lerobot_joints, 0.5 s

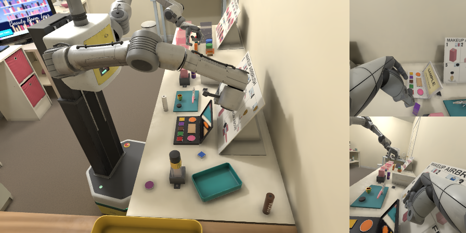R joints 102 27 -132 53 -150 -69 -86, 654 -13 143, -39 35 -85, 13 94 32, 0, tips 22 47 87, 19 51 134, 6 47 80, -11 43 72. L joints 74 123 -101 125 -85 12 -129, 452 420 199, 24 -52 -82, -91 -42 0, 16, tips 16 -28 122, 18 -73 123, 7 -47 80, -11 -44 71. Torso joints 689. Base. Camera 803 -876 778, -30 71 -64, 95 30 -10
{"right_j1.pos": 102.3, "right_j2.pos": 27.2, "right_j3.pos": -131.7, "right_j4.pos": 53.3, "right_j5.pos": -149.9, "right_j6.pos": -69.4, "right_j7.pos": -85.8, "right_grip.pos": 0, "right_thumb_x.pos": 22.5, "right_thumb_y.pos": 47.5, "right_thumb_z.pos": 86.7, "right_index_x.pos": 18.7, "right_index_y.pos": 50.6, "right_index_z.pos": 134.1, "right_middle_x.pos": 6.5, "right_middle_y.pos": 47.2, "right_middle_z.pos": 80.3, "right_ring_x.pos": -11.0, "right_ring_y.pos": 43.5, "right_ring_z.pos": 71.8, "left_j1.pos": 74.1, "left_j2.pos": 122.6, "left_j3.pos": -100.9, "left_j4.pos": 124.5, "left_j5.pos": -84.9, "left_j6.pos": 11.7, "left_j7.pos": -129.0, "left_grip.pos": 15, "left_thumb_x.pos": 16.0, "left_thumb_y.pos": -28.1, "left_thumb_z.pos": 122.5, "left_index_x.pos": 17.6, "left_index_y.pos": -73.1, "left_index_z.pos": 123.3, "left_middle_x.pos": 7.1, "left_middle_y.pos": -46.8, "left_middle_z.pos": 80.3, "left_ring_x.pos": -10.8, "left_ring_y.pos": -43.9, "left_ring_z.pos": 71.2, "t1.pos": 689.2, "forward.pos": 0.0, "left.pos": 0.0, "turn_left.pos": 0.0}

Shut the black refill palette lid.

{"right_j1.pos": 96.1, "right_j2.pos": 23.4, "right_j3.pos": -130.0, "right_j4.pos": 45.1, "right_j5.pos": -152.9, "right_j6.pos": -74.5, "right_j7.pos": -88.9, "right_grip.pos": 0, "right_thumb_x.pos": 22.9, "right_thumb_y.pos": 48.1, "right_thumb_z.pos": 87.1, "right_index_x.pos": 18.7, "right_index_y.pos": 51.4, "right_index_z.pos": 134.6, "right_middle_x.pos": 6.4, "right_middle_y.pos": 46.9, "right_middle_z.pos": 80.5, "right_ring_x.pos": -10.7, "right_ring_y.pos": 43.3, "right_ring_z.pos": 72.4, "left_j1.pos": 74.1, "left_j2.pos": 122.6, "left_j3.pos": -100.9, "left_j4.pos": 124.6, "left_j5.pos": -84.7, "left_j6.pos": 11.6, "left_j7.pos": -129.3, "left_grip.pos": 15, "left_thumb_x.pos": 15.6, "left_thumb_y.pos": -27.5, "left_thumb_z.pos": 122.1, "left_index_x.pos": 17.2, "left_index_y.pos": -72.4, "left_index_z.pos": 123.3, "left_middle_x.pos": 7.1, "left_middle_y.pos": -46.9, "left_middle_z.pos": 80.0, "left_ring_x.pos": -10.8, "left_ring_y.pos": -43.8, "left_ring_z.pos": 70.7, "t1.pos": 689.2, "forward.pos": 0.0, "left.pos": 0.0, "turn_left.pos": 0.0}
